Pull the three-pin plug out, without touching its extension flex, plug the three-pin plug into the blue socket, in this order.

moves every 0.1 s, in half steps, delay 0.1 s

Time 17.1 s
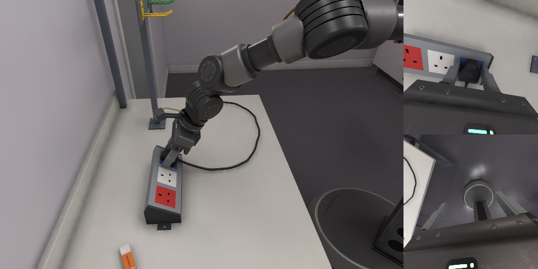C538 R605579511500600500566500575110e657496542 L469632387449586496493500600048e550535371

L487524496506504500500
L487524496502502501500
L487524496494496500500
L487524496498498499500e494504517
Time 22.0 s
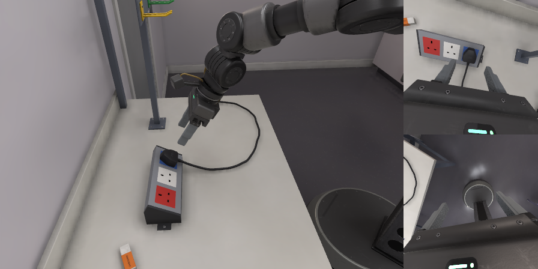C538 R604580511500600500566500575110e657496542 L481611388450586497493500600066e560521358

hold
hold
hold
hold
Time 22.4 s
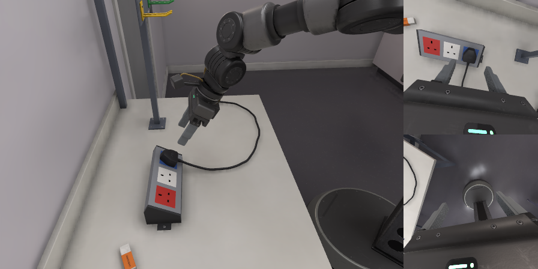C538 R604580511500600500566500575110e657496542 L481611388450586497493500600066e560521358

done
